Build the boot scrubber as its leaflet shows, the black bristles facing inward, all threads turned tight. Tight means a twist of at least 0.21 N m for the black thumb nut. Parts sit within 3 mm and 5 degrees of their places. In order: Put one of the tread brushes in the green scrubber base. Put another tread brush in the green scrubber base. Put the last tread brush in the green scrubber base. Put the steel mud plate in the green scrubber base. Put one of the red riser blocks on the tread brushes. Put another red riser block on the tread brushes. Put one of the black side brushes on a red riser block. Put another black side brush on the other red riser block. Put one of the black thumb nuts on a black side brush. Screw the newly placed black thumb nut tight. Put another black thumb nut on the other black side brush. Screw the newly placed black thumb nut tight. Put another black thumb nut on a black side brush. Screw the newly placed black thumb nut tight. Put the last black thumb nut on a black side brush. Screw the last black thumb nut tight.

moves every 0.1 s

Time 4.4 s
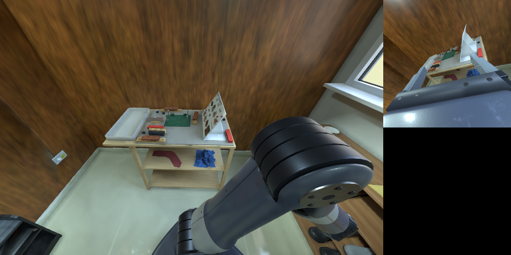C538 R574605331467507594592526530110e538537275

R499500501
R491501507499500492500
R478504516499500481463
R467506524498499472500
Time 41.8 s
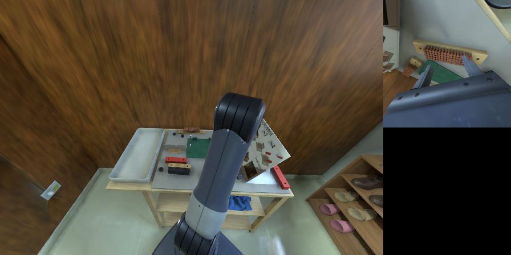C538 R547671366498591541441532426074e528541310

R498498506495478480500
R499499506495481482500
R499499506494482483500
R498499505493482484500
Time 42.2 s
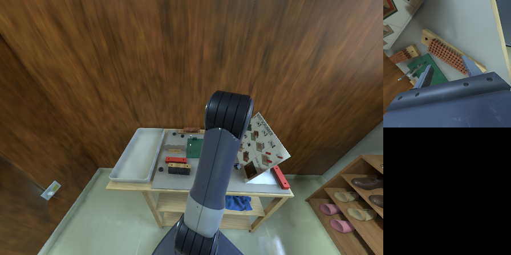C538 R547670369510593536472537411074e523541311

R499499504493481484500
R500499504492481484500
R500499505490478482500
R499500506488475480500
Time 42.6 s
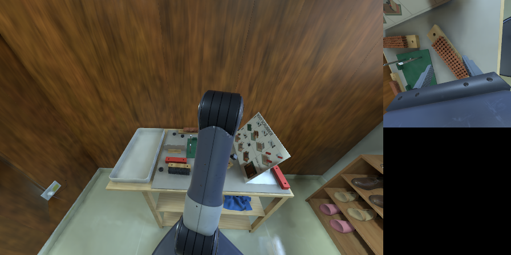C538 R546670371525593529514526404074e518541314

R500501505487475480500
R500503505487478482500
R500508502491486489500
R500510501495493494500
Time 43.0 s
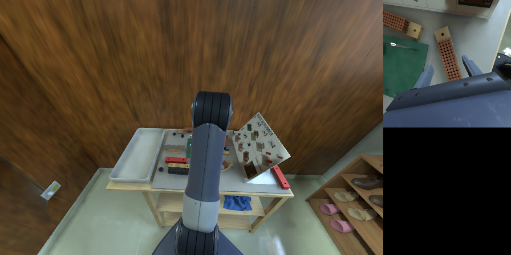C538 R546672373539589522547502412074e515544320

hold
R500501500500499500500
hold
hold
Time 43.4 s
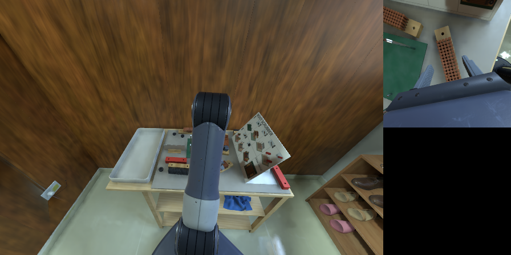C538 R546674373540589522549500413074e515545322

hold
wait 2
R504509501500501500500
R508517502
R509519503500501500500
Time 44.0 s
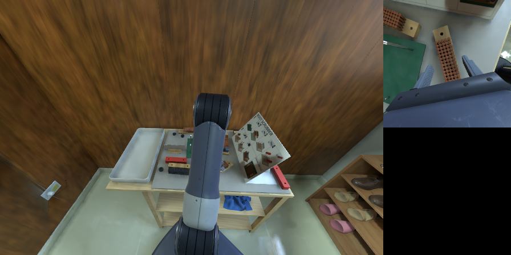C538 R548677374540589522548500412074e517547326

R507515503
R506513503
R506511503
R503507502
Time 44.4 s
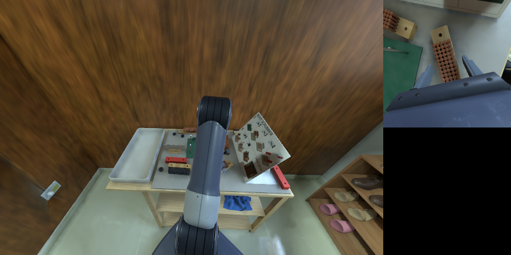C538 R551684375540589522547500412074e519552331

R501502500
hold
R500499499500500499460
R500500500500500499460
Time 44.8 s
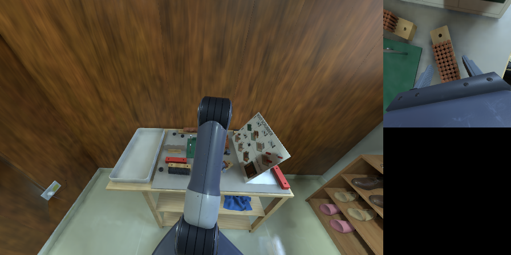C538 R551684375540589521547500412073e519552332

R500500500500500500460
R500499499500500500460
R500499499500500500460
R499500500500500500460
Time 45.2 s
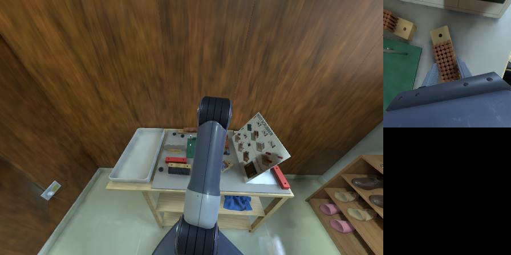C538 R551684375540589521547500412046e519553332

R499500500500500500490
R500500500500500500490
R500500499500500500490
hold
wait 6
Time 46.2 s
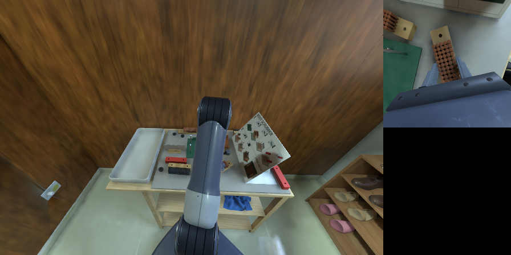C538 R551684375541589521547500412045e519553332

R497485494
R495469489
R492458490501503500500
R489455496500507500500
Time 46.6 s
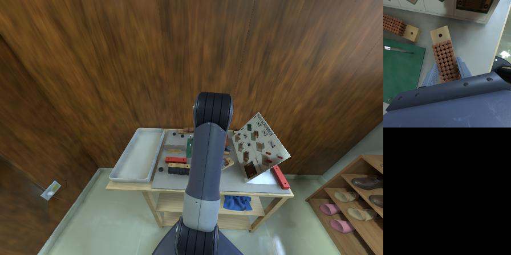C538 R548671372541589521544500410045e516545322

R486459510500511500500
R484466523500513501500
R483472533500513501500
R483477538500514500500
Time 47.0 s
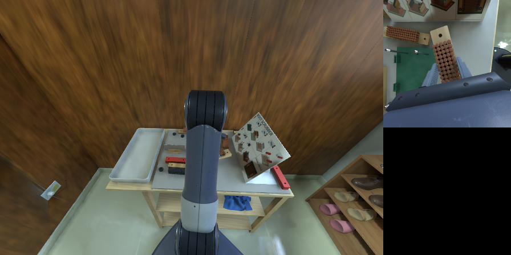C538 R543658381544589513529500404045e510541316

R484482540500514500500
R484485542501514500500
R485490541501514500500
R487495537500513500500
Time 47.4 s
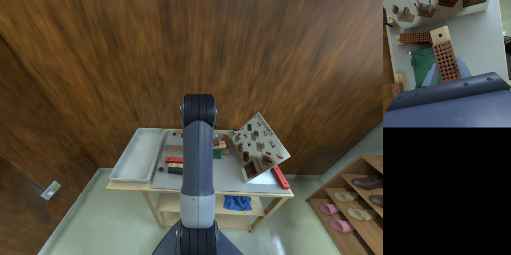C538 R535651401546589502505500400045e507548328

R492503525500510500500
R496508513501507500500
R498506504
R499501500500501500500
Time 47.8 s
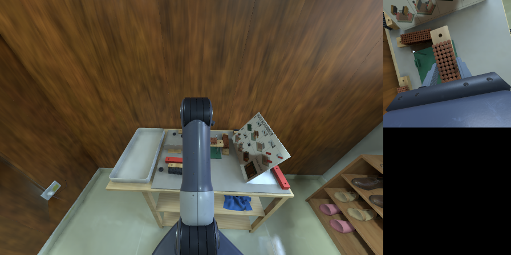C538 R533654406546589499496500400045e506554335

hold
hold
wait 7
R501499499
hold
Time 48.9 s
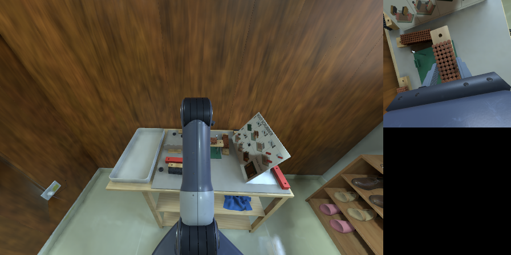C538 R534654406546589498496500400045e506555335

hold
hold
R497502500501499500500
R496505501501498500500
R497506501
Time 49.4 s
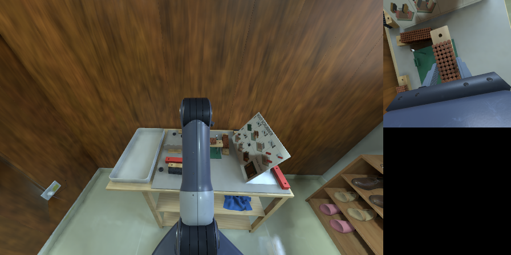C538 R533656406546589500498501400045e505555336

R498506501500499500500
R499506500
R500505499
R500503499
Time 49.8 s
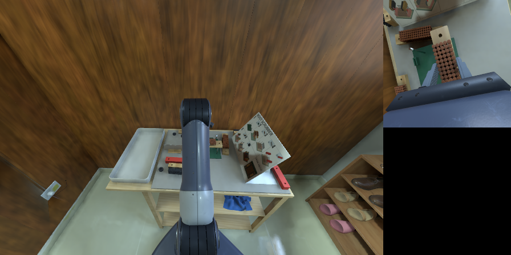C538 R532658407546589500498501400045e505556337

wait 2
R500497499
R500493499
R500492499
hold
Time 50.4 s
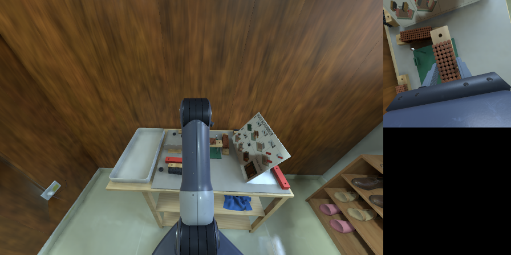C538 R532656407546589500499501400045e505555336

hold
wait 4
R500501500
R500504501
R500506501
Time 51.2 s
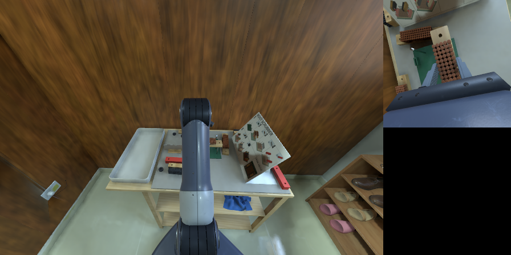C538 R532657407546589500498501400045e505556337

R500506500
hold
hold
hold
R500497499
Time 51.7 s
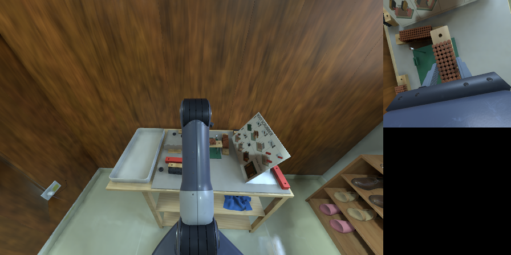C538 R532658407546589500498501400045e505556337

R500492499
R500492499
hold
hold
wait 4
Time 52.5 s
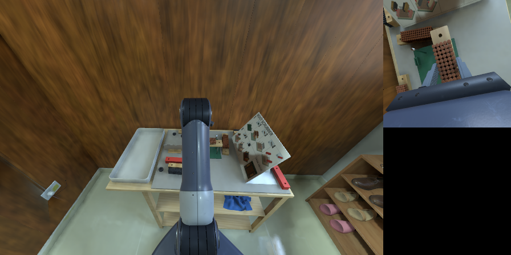C538 R532656407546589500498501400045e505555336

R500501500500499501500
R501503500
R501504500
R500504500
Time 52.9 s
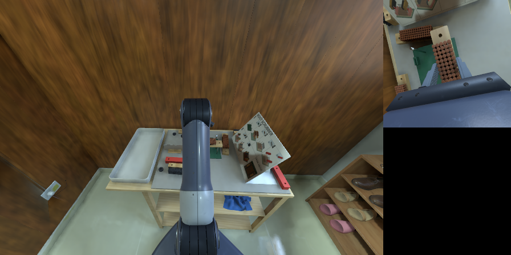C538 R533657407546589500499500400045e505556337

R500504500
R500504499
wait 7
R501503498
hold
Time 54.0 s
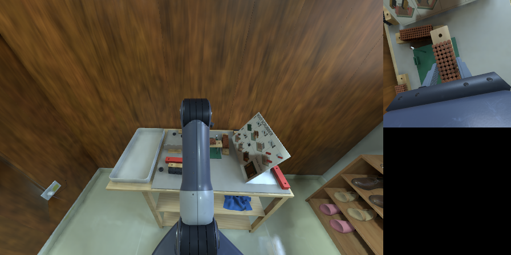C538 R532658408546589501500501400045e505556337

R500502498
R499502499
R500502499
R501502500
R501501499
